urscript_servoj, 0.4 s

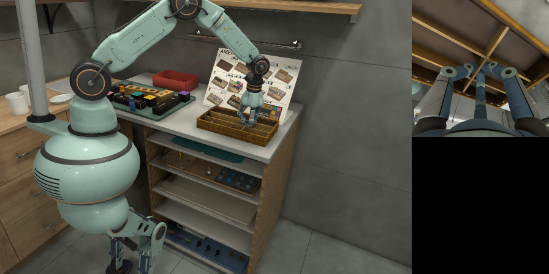R joints 44 43 84 8 49 43, 390 -399 868, -2 3 -100, -4 -100 -3, 7, tips 0 -14 147, 10 5 147, -8 5 146. Torso joints 265. Base. Camera -613 -718 1390, 77 40 -50, 47 -88 2
servoj([0.7706, 0.7489, 1.4627, 0.1400, 0.8630, 0.7496])
rq_move(243)
set_thumb([0.000, -0.014, 0.147])
set_index([0.010, 0.005, 0.147])
set_middle([-0.008, 0.005, 0.146])
set_torso([0.265])
set_base([0.000, 0.000, 0.0000])

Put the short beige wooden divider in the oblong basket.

servoj([0.7268, 0.6393, 1.5411, 0.1287, 0.8877, 0.7104])
set_thumb([0.000, -0.013, 0.147])
set_middle([-0.008, 0.005, 0.147])
